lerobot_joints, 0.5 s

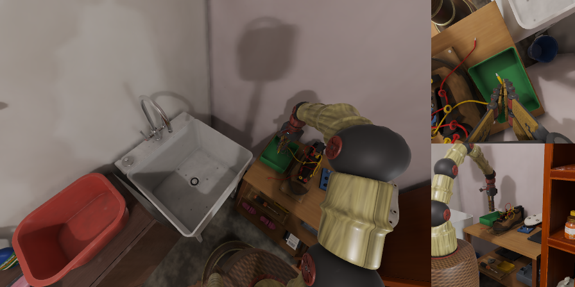R joints -22 31 17 78 0 54 47, 656 256 110, 0 0 -100, 41 91 0, 1. Torso joints 159. Base. Head 39 54. Camera 36 241 841, 46 37 -81, 62 -78 0
{"j1.pos": -22.3, "j2.pos": 31.4, "j3.pos": 16.7, "j4.pos": 77.8, "j5.pos": -0.3, "j6.pos": 53.8, "j7.pos": 46.8, "grip.pos": 1, "t1.pos": 159.5, "forward.pos": 0.0, "left.pos": 0.0, "turn_left.pos": 0.0, "pan.pos": 38.6, "tilt.pos": 53.9}

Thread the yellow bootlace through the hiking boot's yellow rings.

{"j1.pos": -21.2, "j2.pos": 32.2, "j3.pos": 14.9, "j4.pos": 75.0, "j5.pos": -1.2, "j6.pos": 60.9, "j7.pos": -10.6, "grip.pos": 0, "t1.pos": 159.5, "forward.pos": -0.1, "left.pos": 0.1, "turn_left.pos": 0.0, "pan.pos": 38.5, "tilt.pos": 53.9}
